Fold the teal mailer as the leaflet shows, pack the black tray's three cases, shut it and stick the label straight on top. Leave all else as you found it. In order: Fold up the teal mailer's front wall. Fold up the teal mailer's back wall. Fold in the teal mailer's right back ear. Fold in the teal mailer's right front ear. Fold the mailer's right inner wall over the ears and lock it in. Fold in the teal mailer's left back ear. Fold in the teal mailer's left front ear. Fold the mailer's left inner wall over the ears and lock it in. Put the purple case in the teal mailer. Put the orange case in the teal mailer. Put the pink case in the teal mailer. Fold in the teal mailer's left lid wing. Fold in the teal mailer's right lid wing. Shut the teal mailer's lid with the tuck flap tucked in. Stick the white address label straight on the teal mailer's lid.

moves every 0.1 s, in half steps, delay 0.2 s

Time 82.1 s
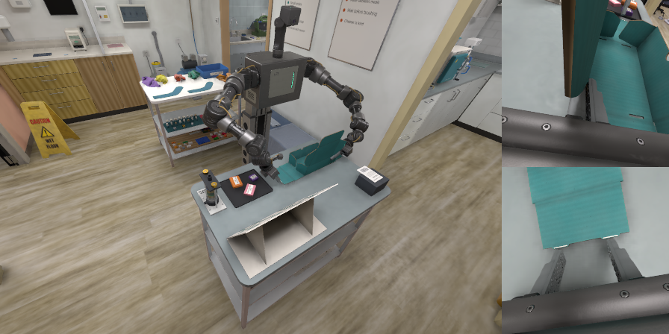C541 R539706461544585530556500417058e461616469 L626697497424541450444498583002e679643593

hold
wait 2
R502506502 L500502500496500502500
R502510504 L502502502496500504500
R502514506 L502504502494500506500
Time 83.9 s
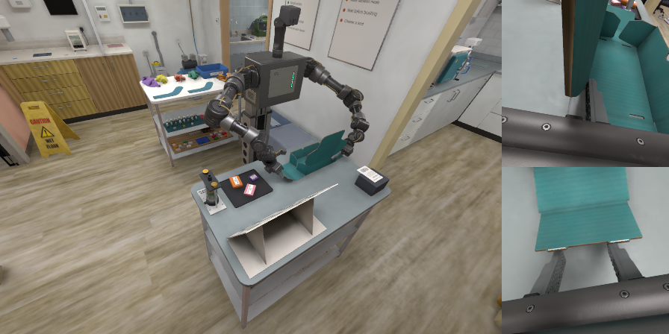C541 R547700467543587524565489425058e464611468 L627697497424541449444499583002e680643593

R527456515472468497500 L490506496498500496500
R529462515470468497500
R535466517470468497500 L494506498498498494500
R537470519470468499500 L496506500498498494500
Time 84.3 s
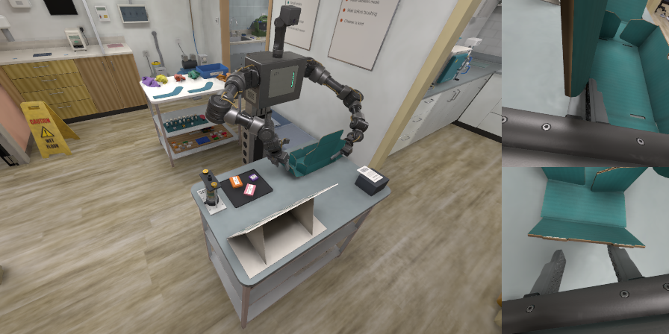C541 R551692470540590517577477440058e466607467 L626697497424541449444500583002e679643593

R537474521470470499500
R539480519470470501500e546472491
R539486521470470501500
R541492521468470503500
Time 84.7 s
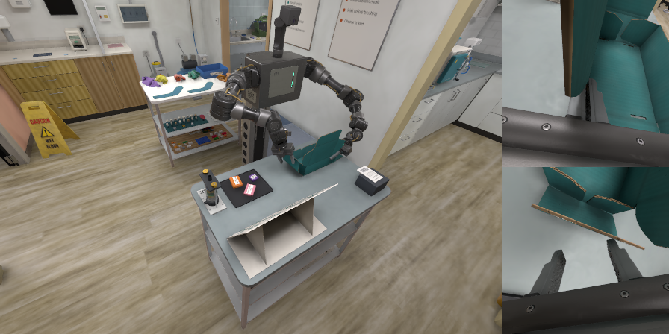C541 R558686474539592505587464466058e474601465 L626697497425543449444502583003e680642593

R543498523468472503500
R545500521468472505500
R543502521470472507500
R541504519470472509500
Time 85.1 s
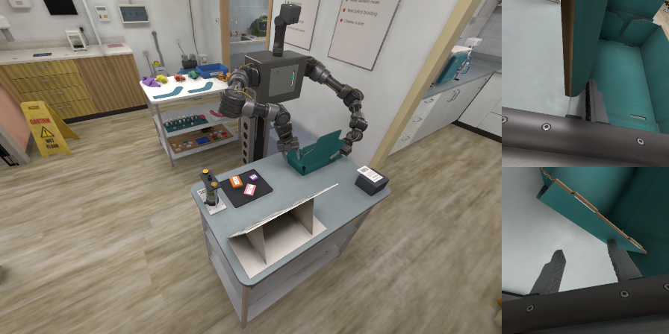C541 R566684478538592493592461491058e487598464 L625697497426544449444502583003e679641593

R537504517470472509500e586482507
R532508513468472511500
R530508509468472511500
R526512507470472513500
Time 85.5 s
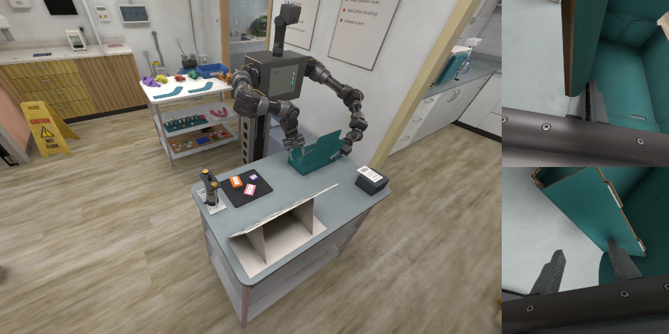C541 R573685481536592483593466512058e499596464 L626697497426543449444502583003e679642593

R524516505472472515500
R520518503475472517500
R516520501475472519500
R512522500477474521500
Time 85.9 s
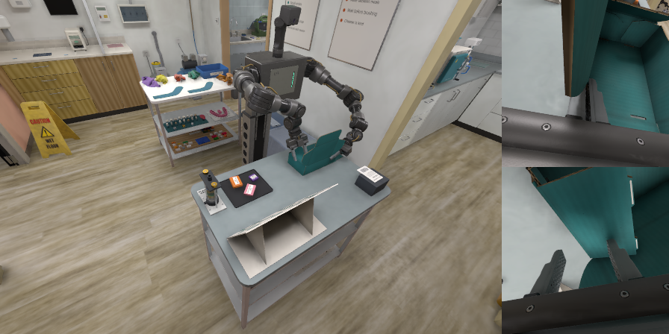C541 R578687482532590469591481537058e517595468 L626697497425543449444502583003e680642593

R510524498481476521500
R506534494486484514500
R502542490
R498546486496500500500
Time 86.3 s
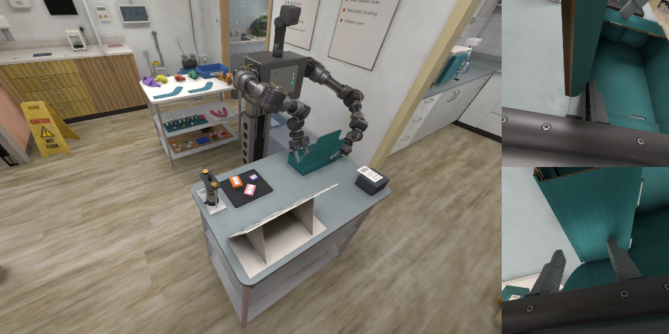C541 R580690482527588462585497552058e526596471 L625697497426543449444502583003e680642593

R495546484498502498479
R495544484498502496500
R495536482496500496500e488528492
R493528482
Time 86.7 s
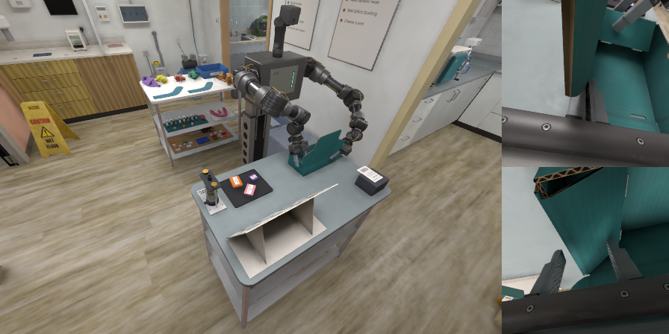C541 R580698480527587459583501555057e528602471 L626697497426544449444502583003e680642593

R494524486496500498500
R496516490
hold
hold
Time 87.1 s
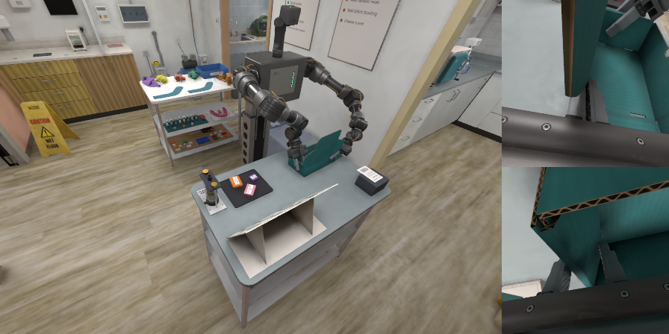C541 R579704478529585457583500556037e525607470 L626697497426544449444502583002e680642593

R498504496500502502463
hold
hold
hold
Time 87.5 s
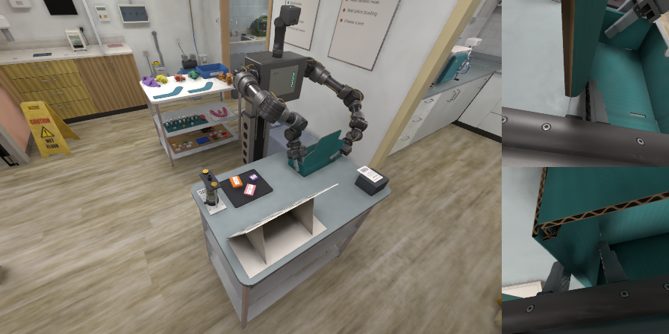C541 R579704478529585456583500555034e525607471 L625697497426544449444502583002e680642593

R494504494
hold
hold
hold
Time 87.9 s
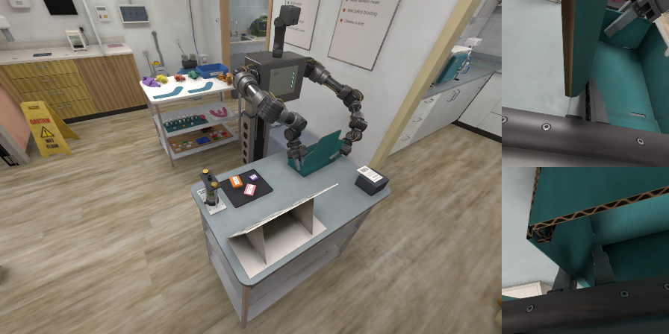C541 R579703478531585457583498555020e524607470 L625697497426543449444502583002e680642593

R496506496498500506500
hold
hold
hold
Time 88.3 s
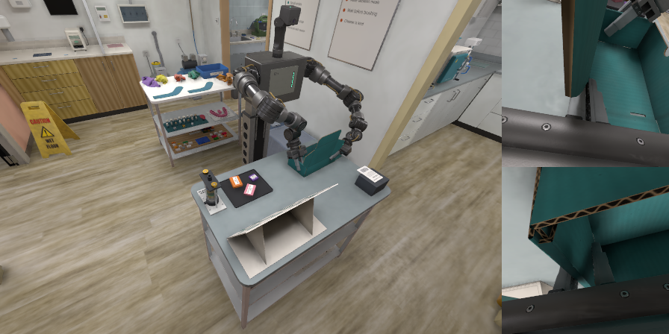C541 R579703478531585458583497555018e523607470 L625697497426543449444502583002e680642593

hold
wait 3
R498506496498500506515
hold
hold
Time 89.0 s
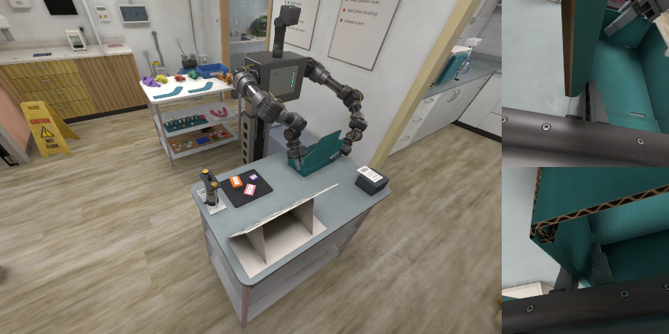C541 R579703478531585458583497555017e523607470 L625697497426543448444502583002e680642593

hold
hold
hold
R498506502504500504500
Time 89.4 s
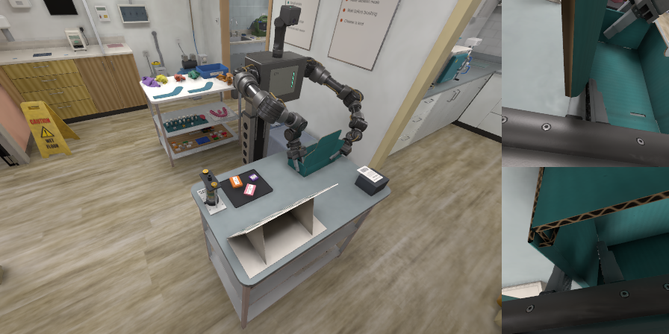C541 R579704477529586457583499555033e524607470 L625697497426543448444502583002e680643593

R496512506514500510500
R494518510521498515500
R494520512525498517500
R492518510518498513467
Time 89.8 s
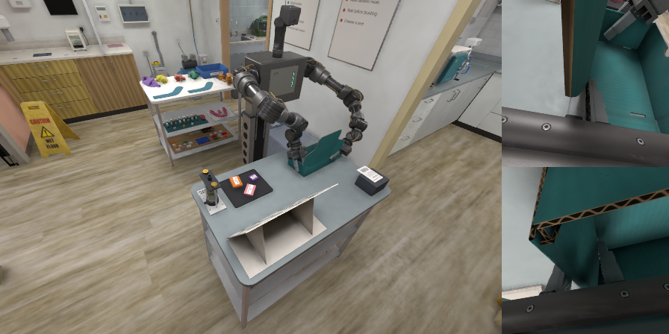C541 R578706478525590463583500555033e524607470 L625697497426543449444502583002e680642593

R492512504510500508500
R492508500504500504500
hold
R492506494
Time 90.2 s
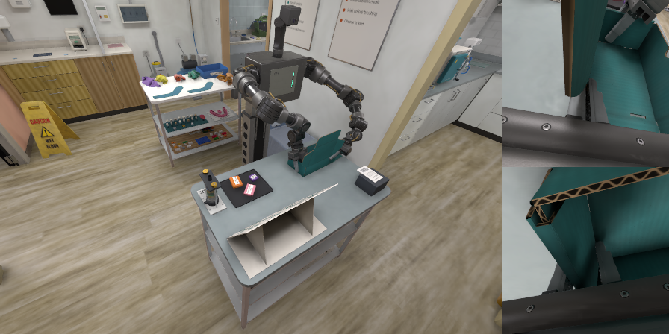C541 R578707480520594471583499556022e523607470 L625697497426544449444502583002e680642593

R498508498
hold
hold
hold
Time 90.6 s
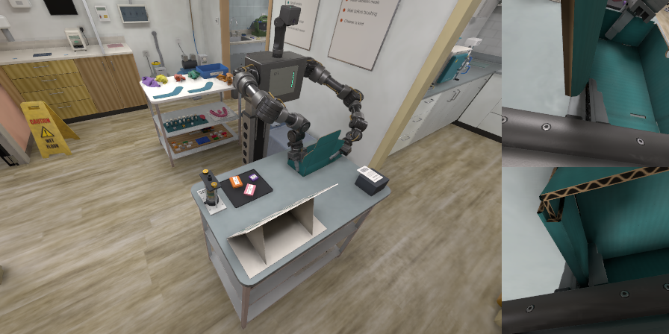C541 R577707479519594471583500555009e523607469 L625697497426544449444502583003e680642593

R500510494490500494506
R504510492480502487500
R506512488473504483500
R506516490475502483500
R504522492484502489500
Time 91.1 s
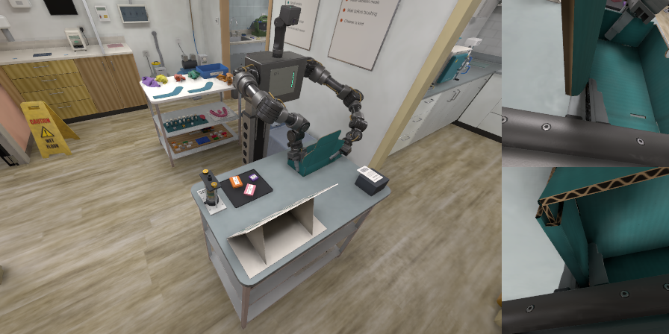C541 R578707479523591465584500555010e523608470 L625697497426543449444502583003e679642593

R504528494
R502532494
R502534494492502494510
R502534494492502494503e510526508
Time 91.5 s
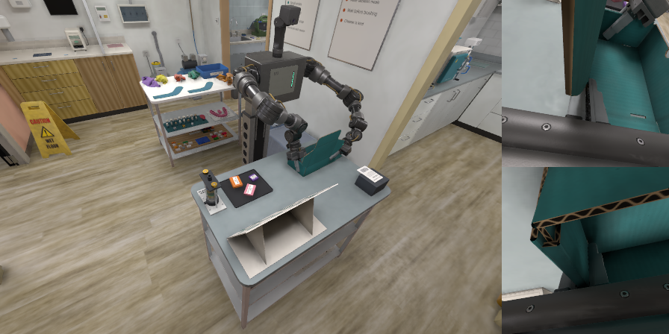C541 R578707478526588460584500554010e524609470 L625697497426543449444502583003e679642593

hold
R504530492488502494496
R504532490
R504532490
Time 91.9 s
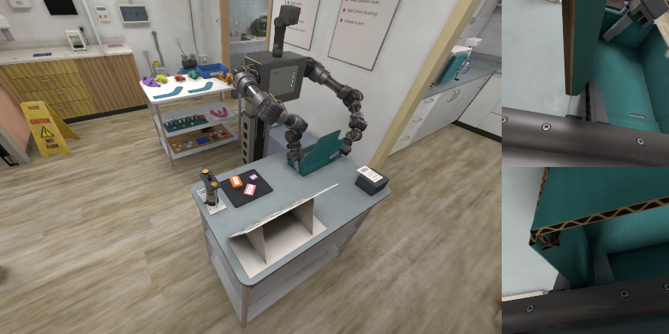C541 R578708478525589461584500554013e524609470 L625697497426543449444503583002e679642593

R504534490
R504532490488502492497
hold
hold
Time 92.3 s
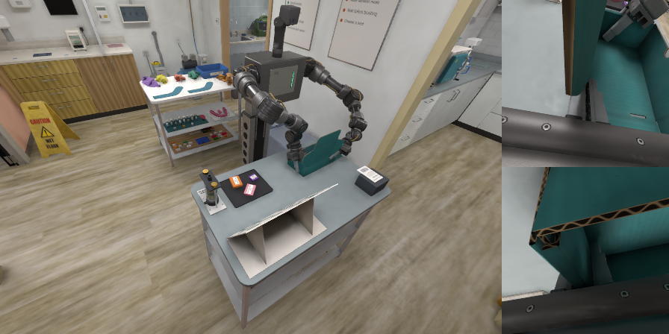C541 R578708478525589462584500554016e524609470 L625697497426543449444502583002e679642593

hold
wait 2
R504524492488502494488 L506506498500500500540
R502516494492500496500 L506506498500500500540
R502508498494500496500 L506506498500500500540
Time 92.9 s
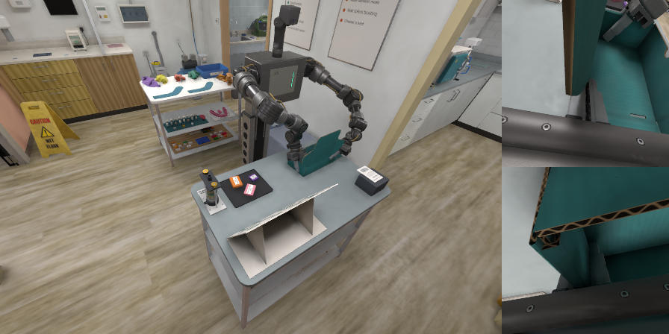C541 R578708478524590463584500554013e524609470 L625697497426543449444502583002e679642593

R500502498498500498500 L506504500500500500540
R500500500 L514490508498500500539
L527482519500500500500
L535488531502500498500
